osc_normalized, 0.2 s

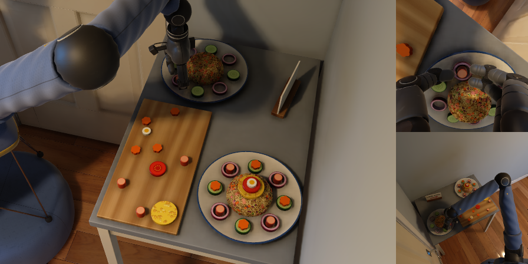R 641 -379 30, 1 1 -100, 35 94 2, 28, tips 0 -27 159, 15 24 160, -15 25 161. Base. Camera 54 -1270 1181, 36 48 -80, 81 -58 2

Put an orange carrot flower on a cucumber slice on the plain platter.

[-0.126, -0.071, 0.092, 0.013, -0.005, -0.113, 0.62, 0.000, 0.000, 0.000, 0.000, 0.000, 0.000, 0.000, 0.000, 0.000, 0.000, 0.000, -0.001]
